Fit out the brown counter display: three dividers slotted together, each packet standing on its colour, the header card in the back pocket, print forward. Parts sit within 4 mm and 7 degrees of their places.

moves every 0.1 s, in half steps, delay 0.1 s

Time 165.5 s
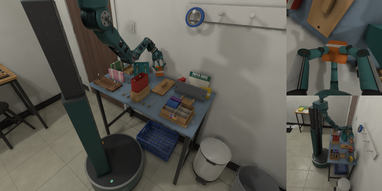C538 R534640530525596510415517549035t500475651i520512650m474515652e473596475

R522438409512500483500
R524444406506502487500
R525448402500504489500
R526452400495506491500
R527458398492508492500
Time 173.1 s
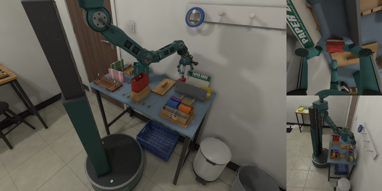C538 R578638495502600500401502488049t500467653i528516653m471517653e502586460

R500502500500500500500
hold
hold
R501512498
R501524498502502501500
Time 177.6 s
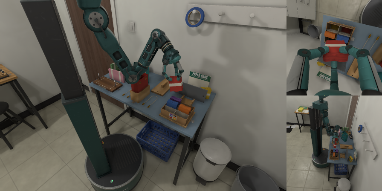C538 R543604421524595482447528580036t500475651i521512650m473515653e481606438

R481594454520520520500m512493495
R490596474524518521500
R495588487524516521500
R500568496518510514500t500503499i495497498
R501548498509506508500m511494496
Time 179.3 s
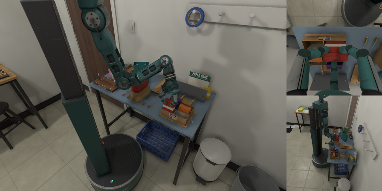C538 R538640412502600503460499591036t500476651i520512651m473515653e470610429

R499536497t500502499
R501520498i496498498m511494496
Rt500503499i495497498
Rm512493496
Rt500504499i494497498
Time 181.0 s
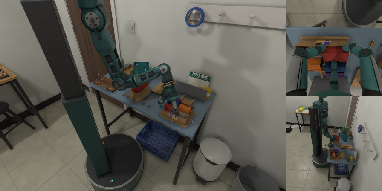C538 R538649411505600506459497591049t500467653i529517652m471517653e466611428

Rm499500499
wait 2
R500482500
R499460502499500497500m501500501
R498438514497494488500
R496430533493488475500t500497499i503502500m498501500
R493428560491480466500t500495500i504502500m496502500
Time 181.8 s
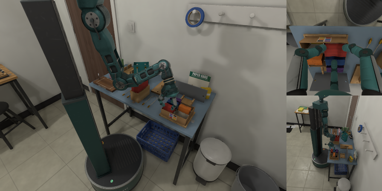C538 R538642412508600505458499591049t500467653i529517652m471517653e466611429

R493430582490474463500
R490438598493470466500
R491444605495470472500
R490454609498468480500
R489458611499466487500
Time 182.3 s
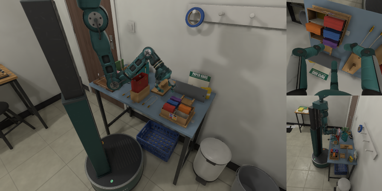C538 R537625433536593502442520579058t500463653i532519652m467519653e454613431

R486464612501464494500
R484468611501464498500
R481472614502464501500
R476476614502466501500
R475480613502466501500
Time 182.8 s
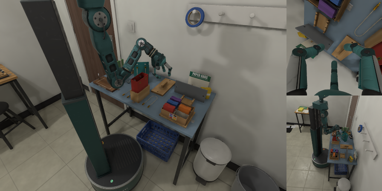C538 R533615461540591514423525558058t500462653i532519652m467519653e457613436

R473484612502466501500
R470486614502466501500
R468490613502466501500
R466494612503468499500
R464496613503468499500
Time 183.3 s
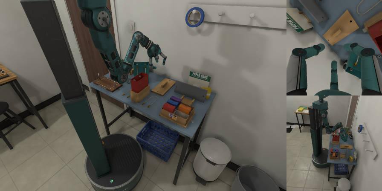C538 R526611491534591525409525533058t500462653i532519652m467519653e461611447

R463498610503470499500
R463502610502472501500
R460506611502474501500
R460510611503476499500
R461514610503476499500
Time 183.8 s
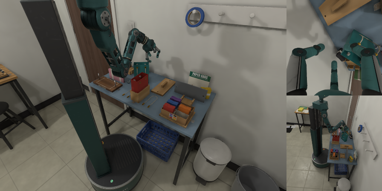C538 R516611520527590533404525509058t500462653i532519652m467519653e461607458

R461520610504476502500
R462526608501478503500
R463534606500480504500
R469546602498482504500
R473558593498484505500
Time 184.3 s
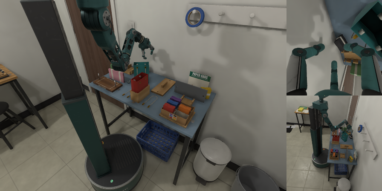C538 R506617548518591538403524490058t500462653i532519652m467519653e460602470

R479570574496486505500
R487574551496488505500
R495566526498492504500
R500548509499494502500
R502526501
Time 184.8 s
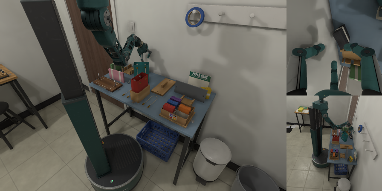C538 R500634565510593536404519478058t500462653i532519652m467519653e460597478

R501510498
hold
hold
R504510502500504500500
R505524504502506501500
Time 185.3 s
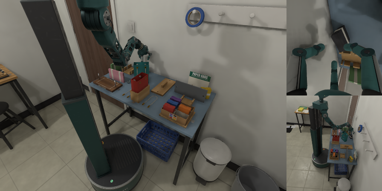C538 R500637565510593536405519477058t500462653i532519652m467519653e460598477

R503534503
R502538501500502500500
R500540500
R500538500
R500534500
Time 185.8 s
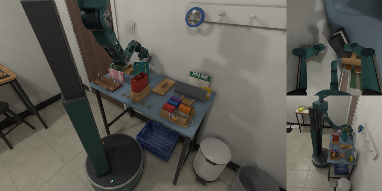C538 R501645566511593536404519480058t500462653i532519652m467519653e460598477

R501526498
R499514497497500501500
R499502497492500503500
R498492495485500504500
R498488490478500506500
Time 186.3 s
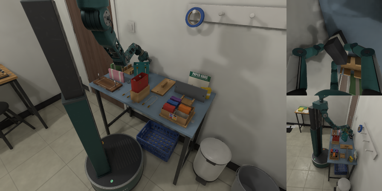C538 R501651565510593534404518479058t500462653i532519652m467519653e461597478

R497490488475500507500
R498490490477500507500
R499494493485500504500
hold
hold
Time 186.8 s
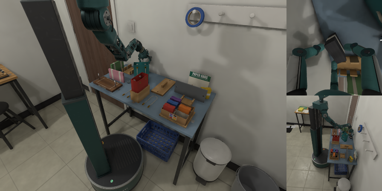C538 R500649563505598517403509477058t500462653i532519652m467519653e463591485

Rt500503500i498499500m503498500
Rt500509500i493496500m507496500
Rt500503499i497499499m503498499
Rt500507498i492495498m508495498
Rt500504500i497498500m503498500
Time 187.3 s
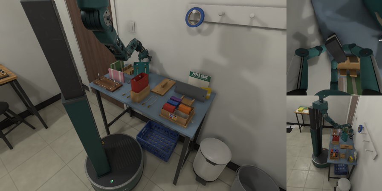C538 R500649562505598517403509477048t500468653i528516652m472516652e462591485

Rm503498501
Rt500499501i501500501m499500501
Rt500503498i495497498m505497498
Rt500507497i489494496m510494496
Rt500509496i486492494m513493494
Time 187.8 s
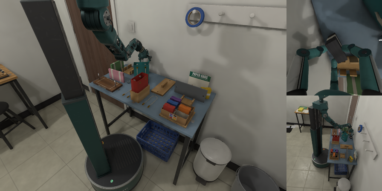C538 R500649562505598517403509477041t500472652i526515652m476514652e462591485

hold
Rt500506498m509495496
hold
hold
R500480500
R498458499503500499500
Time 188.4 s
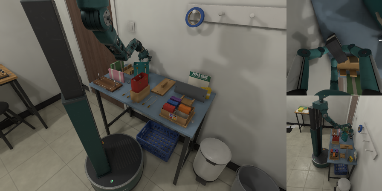C538 R500649562505598517403509477036t500475650i526515652m480512650e462591485

R490430493505498498500
R481412483509496495500
R474396474511492494500
R471392466512486492500
R475398463514482489500
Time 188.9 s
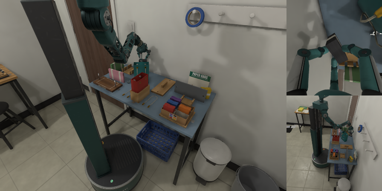C538 R497631560507597523404513475035t500475650i526515652m480512650e460595481

R478410464513478486500
R482434470509482489500
R489458480508488492500
R494480489504494495500
hold
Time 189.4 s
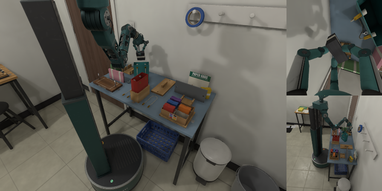C538 R492611552512593534411525463035t500475650i526515652m480512650e457600474

hold
hold
B500500499
B500500494
B500500486
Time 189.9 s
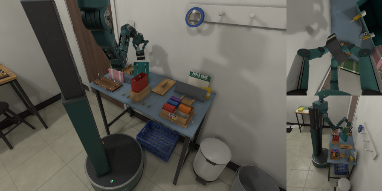C538 R492610552513593534411526462035t500475650i526515652m480512650e457601473

B500500477
R503500499 B500500469
R503500497 B500500461
B500500455
B500500448
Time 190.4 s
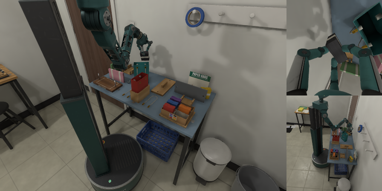C538 R503610546516593533408526470035t500475650i526515652m480512650e461601471

B500500442
B500500436
R502498498 B500500431
B500500427
B500500422
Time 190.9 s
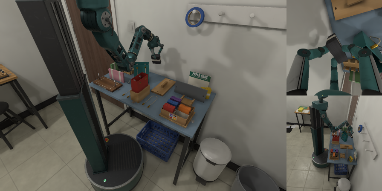C538 R527610528522593529404526490035t500475650i526515652m480512650e471601463

B500500419
B500500415
B500500413
B500500411
R500500498 B500500411
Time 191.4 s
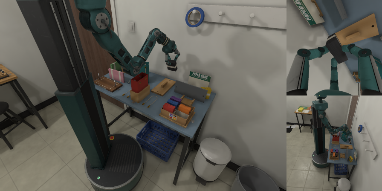C538 R554610494530593522405526518035t500475650i526515652m480512650e482601449

B500500411
B500500411
B500500412
B500500414
B500500417
